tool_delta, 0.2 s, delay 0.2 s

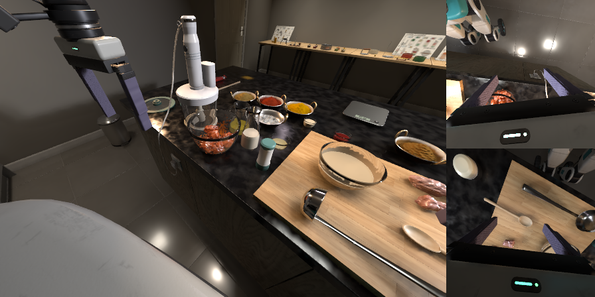R 457 267 77, 0 100 0, -89 0 46, 128. L -247 201 332, 0 100 0, -89 0 45, 128. Base. Head 27 43. Camera 408, 0 68 73, 100 0 0

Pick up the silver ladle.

R500500500500500500500 L500499500500500500500 B500500583
